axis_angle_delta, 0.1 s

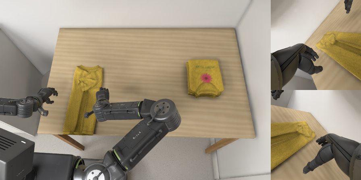R 449 -125 909, 13 3 -99, 96 26 13, 81, tips 15 -10 103, 18 89 104, 4 90 105, -10 90 102, -24 87 86. L 449 131 911, 14 -4 -99, -96 25 -14, 26, tips 13 -20 105, 18 -59 106, 3 -58 106, -11 -59 102, -23 -61 91. Base. Camera 54 -361 1952, 40 6 -91, 6 -100 -4

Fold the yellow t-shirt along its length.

right position: 0.0 0.0 0.0; rotation: -0.05 -1.00 -0.05 0.1; gripper: 8.0; thumb: -0.1 0.0 0.0; index: 0.0 0.0 0.0; middle: 0.0 0.0 0.0; ring: 0.0 0.0 0.0; little: 0.0 0.0 0.0
left position: 0.0 0.0 0.0; rotation: -0.17 -0.98 0.04 0.1; gripper: 2.6; thumb: -0.1 0.0 0.0; index: 0.0 0.0 0.0; middle: 0.0 0.0 0.0; ring: 0.0 0.0 0.0; little: 0.0 0.0 0.0
base: -2.7 0.0 0.0
